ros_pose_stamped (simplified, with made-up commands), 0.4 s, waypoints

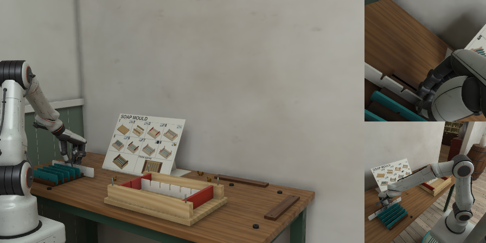R 571 308 50, 0 0 -100, 100 -1 0, 0, tips 21 57 176, 33 76 178, 9 77 178, -14 57 92, -30 56 83. Base. Camera -674 -1200 558, 81 56 -16, 56 -83 -2
pose: {position: {x: 0.5710, y: 0.3080, z: 0.0495}, orientation: {x: 0.711, y: 0.703, z: 0.000, w: 0.003}}
gripper: {position: 0.0000}
thumb: {thumb_x: 0.0213, thumb_y: 0.0566, thumb_z: 0.1763}
index: {index_x: 0.0333, index_y: 0.0764, index_z: 0.1780}
middle: {middle_x: 0.0089, middle_y: 0.0768, middle_z: 0.1775}
ring: {ring_x: -0.0137, ring_y: 0.0575, ring_z: 0.0919}
little: {little_x: -0.0303, little_y: 0.0560, little_z: 0.0826}
base: {forward: 0.0000, left: 0.0000, turn_left: 0.000}

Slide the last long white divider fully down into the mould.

pose: {position: {x: 0.5715, y: 0.3079, z: 0.0739}, orientation: {x: 0.711, y: 0.703, z: 0.000, w: 0.003}}
gripper: {position: 0.0002}
thumb: {thumb_x: 0.0254, thumb_y: 0.0879, thumb_z: 0.1626}
index: {index_x: 0.0301, index_y: 0.0594, index_z: 0.1708}
middle: {middle_x: 0.0080, middle_y: 0.0622, middle_z: 0.1696}
ring: {ring_x: -0.0137, ring_y: 0.0572, ring_z: 0.0853}
little: {little_x: -0.0291, little_y: 0.0572, little_z: 0.0777}
base: {forward: 0.0000, left: 0.0001, turn_left: 0.000}
